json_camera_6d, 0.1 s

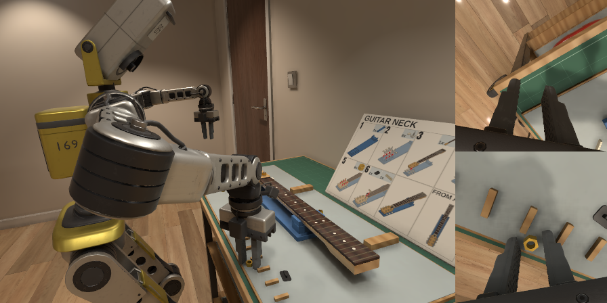R 48 238 570, 8 97 24, 81 8 -58, 25. L -91 -72 1228, 8 96 26, 87 6 -48, 25. Base. Camera 402, -8 -96 -26
{"right": {"position": [0.048, 0.238, 0.570], "rotation": [0.577, -0.241, 0.780, 0.813, 0.081, -0.576], "gripper": 0.025}, "left": {"position": [-0.091, -0.072, 1.228], "rotation": [0.479, -0.266, 0.837, 0.874, 0.062, -0.481], "gripper": 0.025}, "base": [0.000, 0.000, 0.000]}

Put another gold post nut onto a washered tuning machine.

{"right": {"position": [0.048, 0.238, 0.570], "rotation": [0.577, -0.241, 0.780, 0.813, 0.080, -0.577], "gripper": 0.000}, "left": {"position": [-0.091, -0.072, 1.228], "rotation": [0.479, -0.266, 0.837, 0.874, 0.062, -0.481], "gripper": 0.025}, "base": [0.000, 0.000, 0.000]}
